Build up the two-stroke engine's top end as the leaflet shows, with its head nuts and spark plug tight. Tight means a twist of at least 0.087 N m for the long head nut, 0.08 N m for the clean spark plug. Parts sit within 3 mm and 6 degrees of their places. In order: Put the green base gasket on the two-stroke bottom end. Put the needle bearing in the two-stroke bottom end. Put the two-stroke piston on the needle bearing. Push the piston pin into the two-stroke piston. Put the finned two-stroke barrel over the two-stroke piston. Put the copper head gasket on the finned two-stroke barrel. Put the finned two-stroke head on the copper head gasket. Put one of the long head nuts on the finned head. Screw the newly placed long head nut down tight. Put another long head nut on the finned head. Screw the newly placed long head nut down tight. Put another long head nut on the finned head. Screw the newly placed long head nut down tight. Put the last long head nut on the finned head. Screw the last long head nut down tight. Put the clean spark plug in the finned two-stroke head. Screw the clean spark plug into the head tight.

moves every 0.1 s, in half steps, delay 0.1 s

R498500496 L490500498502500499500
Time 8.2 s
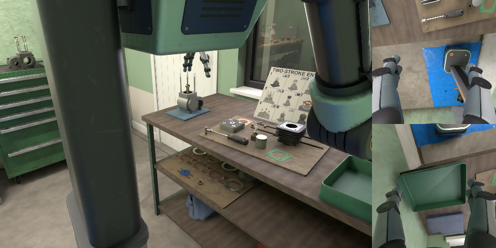C523 R627572381500600500447500585126t500425646i512574647m488574647e561542339 L510552504499600498553498415126t500575645i512426647m488426647e431506484

L489500505
hold
hold
hold
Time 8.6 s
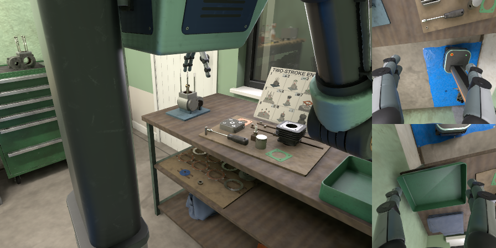C523 R627572381500600500447500585126t500425646i512574647m488574647e561542339 L510552505500600499553499415126t500575645i512426647m488426647e431506484

hold
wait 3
Rt500501500i500499500m500499500 L489504496
Rt500509500i500491500m500491500 L492524482502502499500
Rt500512500i500488500m500488500 L491548462501504497500
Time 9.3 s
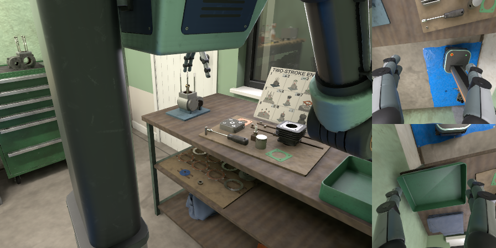C523 R627572381500600500447500585126t500428646i512571647m488571647e561542339 L510554503500600499552499415126t500575645i512426647m488426647e431508483

Rt500511500i500489500m500489500 L493574442501506497500
Rt500508499i500490499m500490499 L494592426501508497500
Rt500506500i500489500m500489500 L496598409501508497500
Rt500506500i500489500m500489500 L492594400501504497500
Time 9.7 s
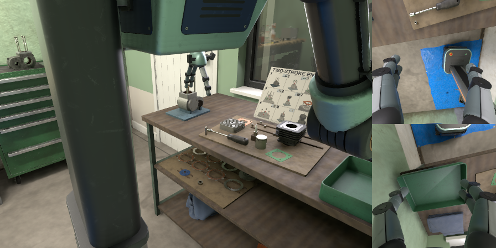C523 R627572381500600500447500585101t500440646i512557647m488557647e561542339 L511569491501600499548498412126t500575645i512426647m488426647e430519474

Rt500506500i500488500m500488500 L487588394
Rt500507500i500489496m500489496 L481578392499498498500
Rt500508500i500489491m500489491 L478564395500496500500
Rt500509500i500487485m500487485 L474550404503494501500
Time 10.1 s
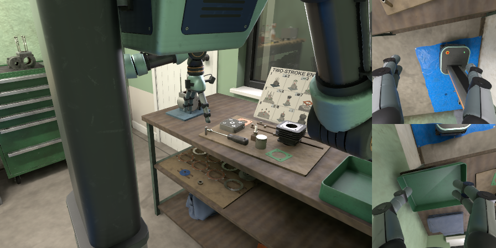C523 R627572381500600500447500585075t500449646i512541643m488541643e561542339 L508588467502600498548498412126t500575645i512426647m488426647e429541441

Rt500509497i500489488m500489488 L473538418503492501500
Rt500509493i500489493m500489493 L476528434501492502500
Rt500509489i500490497m500490497 L484518455501492502500
Rt500512487i500494499m500494499 L487510471
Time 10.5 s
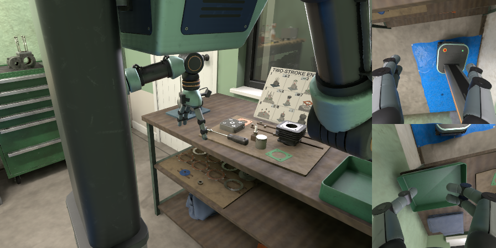C523 R627572381500600500447500585049t500461639i512527631m488527631e561541339 L503594453501600500553499415126t500575645i512426647m488426647e428544418

Rt500510490i500494499m500494499 L493506485501498502500
Rt500508495i500497500m500497500
Rt500506498
Rt500505500
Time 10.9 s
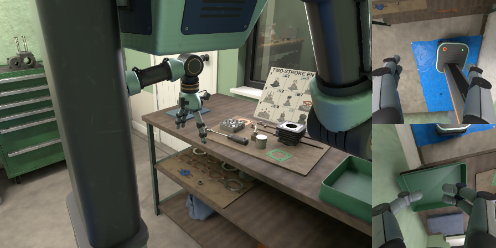C523 R627572381500600500447500585032t500472630i512521631m488521631e561541339 L503595451500600500554500416126t500575645i512426647m488426647e429545415

Rt500504500
Rt500505499i500498499m500498499
R496502495t500503500i500499500m500499500 L497502497
R495504494t500502499i500498499m500498499 L496504495
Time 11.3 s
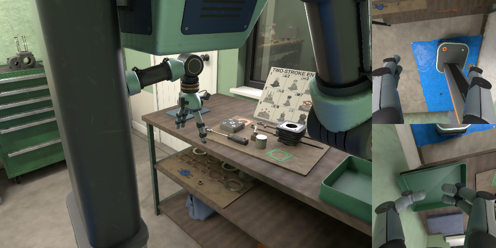C523 R627572381500600500447500585026t500478629i512520630m488520630e561542339 L503595451500600500554500416126t500575645i512426647m488426647e429545415

Rt500500501i500501500m500501500
hold
R498500496
hold
R503504488500508500500
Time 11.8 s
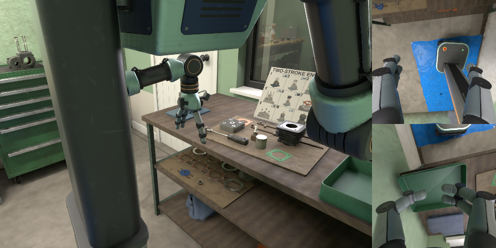C523 R626572381500600500447500585027t500478630i512521630m488521630e561542339 L502595451500600500554500416126t500575645i512426647m488426647e428545414

R511510462501526502500
R520518434500546504500
R532524406501566506500
R537530388501580506500
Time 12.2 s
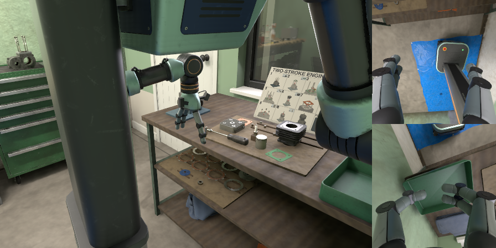C523 R630574372498600500468500595027t500478630i512521630m488521630e565542328 L502595451500600500554500416126t500575645i512426647m488426647e428545414

R539532379501586506500
R536530378499588507500
R530530378499588507500
R522530380497588508500
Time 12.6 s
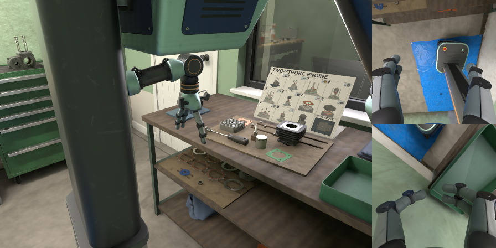C523 R638580348493600502529500596027t500478630i512521630m488521630e571538304 L502595451500600500554500416126t500575645i512426647m488426647e428544414

R512532378495588509500
R502532376495588509500
R497500499500500500500 L498500496 B500500499
hold
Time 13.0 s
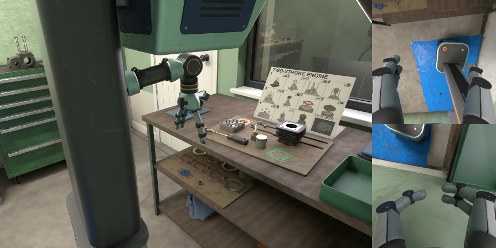C523 R640583335491600503558503581027t500478630i512521630m488521630e572535296 L502595451500600500554500416126t500575645i512426647m488426647e428545414

hold
hold
hold
hold
B501505504
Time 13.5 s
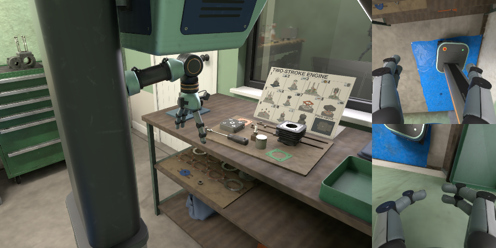C523 R640583336491599504559502581027t500478630i512521630m488521630e572535296 L502595451500600500554500416126t500575645i512426647m488426647e429545414

B503514511
B506526519
B509537526
B511548533
